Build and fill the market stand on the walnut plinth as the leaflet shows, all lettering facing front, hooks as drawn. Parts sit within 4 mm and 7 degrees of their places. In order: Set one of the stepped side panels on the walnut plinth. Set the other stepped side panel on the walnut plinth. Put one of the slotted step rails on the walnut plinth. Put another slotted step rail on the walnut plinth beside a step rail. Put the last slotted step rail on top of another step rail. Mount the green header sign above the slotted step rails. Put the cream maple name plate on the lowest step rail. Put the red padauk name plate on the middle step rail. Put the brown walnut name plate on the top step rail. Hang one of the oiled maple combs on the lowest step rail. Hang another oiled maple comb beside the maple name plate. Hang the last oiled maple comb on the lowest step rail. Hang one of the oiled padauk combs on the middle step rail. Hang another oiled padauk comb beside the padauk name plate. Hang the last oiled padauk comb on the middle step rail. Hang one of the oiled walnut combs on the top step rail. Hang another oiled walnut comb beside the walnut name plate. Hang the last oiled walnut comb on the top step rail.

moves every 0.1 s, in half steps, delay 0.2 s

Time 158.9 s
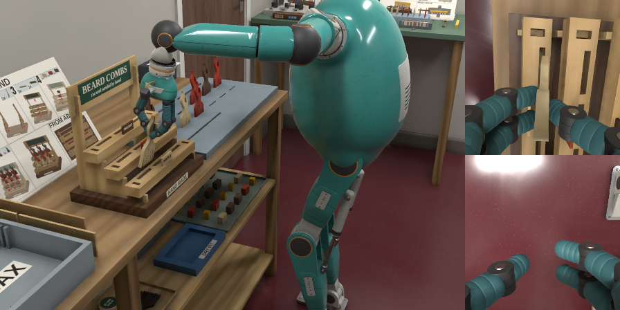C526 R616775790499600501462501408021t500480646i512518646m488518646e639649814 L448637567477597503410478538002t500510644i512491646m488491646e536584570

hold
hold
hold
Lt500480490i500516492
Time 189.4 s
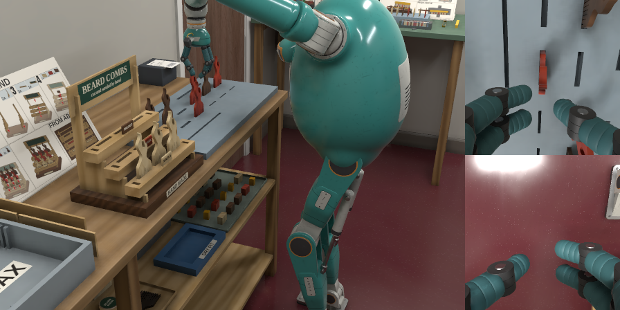C526 R617775790499600501462501408021t500480646i512518646m488518646e639649814 L470640702499600501408499539018t500518645i512483647m488484646e486558633

L498512501
L497524503
L499538503
L501546502e491512515
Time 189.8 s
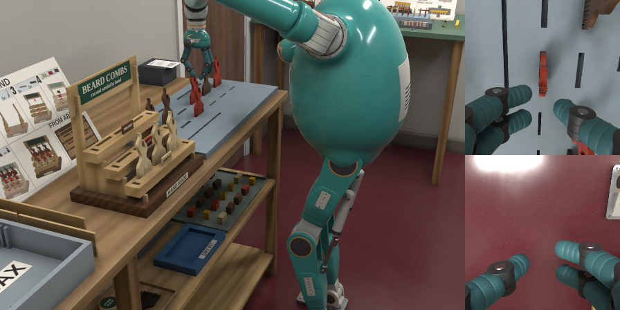C526 R617775790499600501462501408021t500480646i512518646m488518646e639649814 L470643702499600501408499539018t500518645i512483647m488484646e485559633

L500552500
L500548500
L500540500
L500528500
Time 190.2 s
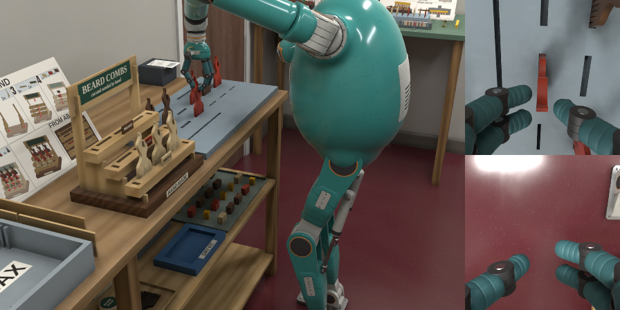C526 R617775790499600501462501408021t500480646i512518646m488518646e639649814 L469653703499600501408499539018t500518645i512483647m488484646e483563636

L500514500
L500504500
hold
Lt500496500i500505500m500504500
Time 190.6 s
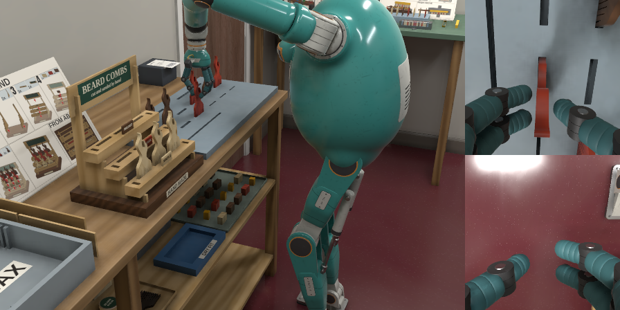C526 R617775790499600501462501408021t500480646i512518646m488518646e639649814 L469657703499600501408499539018t500518645i512483647m488484646e482565637

Lt500495500
Lt500495500i500506500m500505500
Lt500495500i500506500m500505500
Lt500495500i500506500m500505500
Lt500499500i500501500m500505500
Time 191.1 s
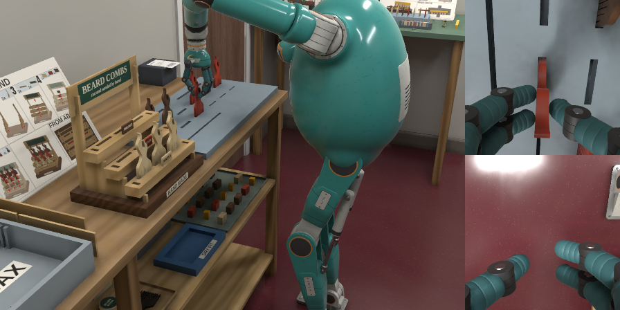C526 R617775790499600501462501408021t500480646i512518646m488518646e639649814 L469657703499600501408499539008t500513645i512488647m488488646e482565637

Lt500495498i500505498m500503499
Lt500486493i500511494m500509495
Lt500478488i500517491m500515492
Lt500477487i500518491m500516491
L500498500t500478488m500516492
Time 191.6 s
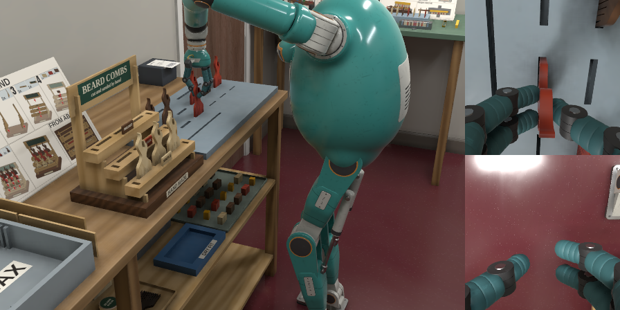C526 R617775790499600501462501408021t500480646i512518646m488518646e639649814 L469657703499600501408499539003t500511645i512491646m488491646e482565637

L500486500
L499470498
L495462483
L489458463
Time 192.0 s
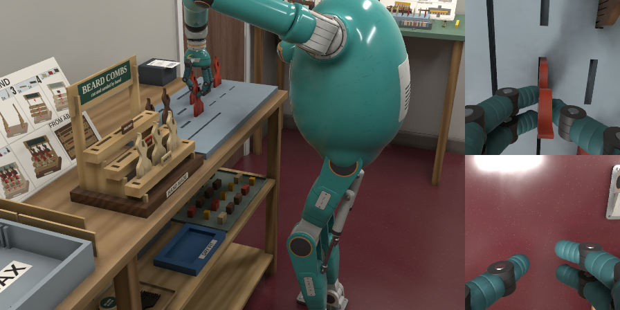C526 R617775790499600501462501408021t500480646i512518646m488518646e639649814 L469655703499600501408499539002t500510645i512491646m488491646e482563636

L484456440499500503500
L478454420
L476452410499500503500e538488419
L478452410499500503500e543490420
